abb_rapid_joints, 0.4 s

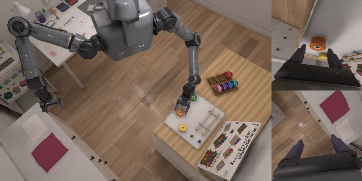R joints 39 134 -80 127 -39 3 -88, 151 -613 350, 13 -11 -99, -5 -99 11, 94. L joints 1 42 -33 90 -33 -21 31, 427 223 48, 40 -41 -82, 72 70 0, 72. Torso joints 766. Base. Camera 796 -177 1472, -43 9 -90, 38 92 -9
T_ROB_R: MoveAbsJ [39.3,134.2,-80.5,126.6,-39.0,3.4,-87.6], vmax, fine, tool0;
T_ROB_R: g_MoveTo 94.0;
T_ROB_L: MoveAbsJ [1.5,41.8,-33.4,90.5,-33.2,-20.5,31.2], vmax, fine, tool0;
T_ROB_L: g_MoveTo 72.3;
Set_torso [766.3];
Set_base [0.0,0.0,0.0];

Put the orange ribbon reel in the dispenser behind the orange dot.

T_ROB_L: MoveAbsJ [2.5,39.5,-34.8,85.6,-31.0,-18.8,27.8], vmax, fine, tool0;
T_ROB_L: g_MoveTo 66.3;
Set_base [0.1,-0.3,0.0];
